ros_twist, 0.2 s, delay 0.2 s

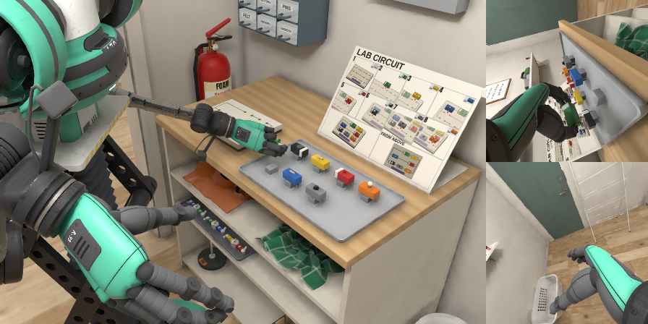R 347 -446 425, 71 48 -51, 43 -87 -23, 96, tips 15 -12 123, 21 106 124, 4 106 125, -13 107 122, -28 104 102. L 388 326 86, 65 61 -45, -69 72 -1, 47, tips 15 -16 124, 24 -77 126, 6 -78 125, -11 -42 56, -22 -41 51. Base. Camera 434 -776 766, -10 83 -56, 99 11 -2

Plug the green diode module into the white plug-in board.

right_twist: {linear: {x: 0.000, y: 0.000, z: 0.000}, angular: {x: 0.00, y: 0.00, z: 0.00}}
right_gripper: {position: 0.096}
right_thumb: {thumb_x: 0.000, thumb_y: 0.000, thumb_z: 0.000}
right_index: {index_x: 0.000, index_y: 0.000, index_z: 0.000}
right_middle: {middle_x: 0.000, middle_y: 0.000, middle_z: 0.000}
right_ring: {ring_x: 0.000, ring_y: 0.000, ring_z: 0.000}
right_little: {little_x: 0.000, little_y: 0.000, little_z: 0.000}
left_twist: {linear: {x: -0.021, y: -0.025, z: -0.029}, angular: {x: 0.23, y: -0.26, z: 0.00}}
left_gripper: {position: 0.032}
left_thumb: {thumb_x: 0.000, thumb_y: 0.000, thumb_z: 0.000}
left_index: {index_x: 0.000, index_y: 0.000, index_z: 0.000}
left_middle: {middle_x: 0.000, middle_y: 0.000, middle_z: 0.000}
left_ring: {ring_x: 0.000, ring_y: 0.000, ring_z: 0.000}
left_little: {little_x: 0.000, little_y: 0.000, little_z: 0.000}
cmd_vel: {linear: {x: 0.000, y: 0.000}, angular: {z: 0.00}}
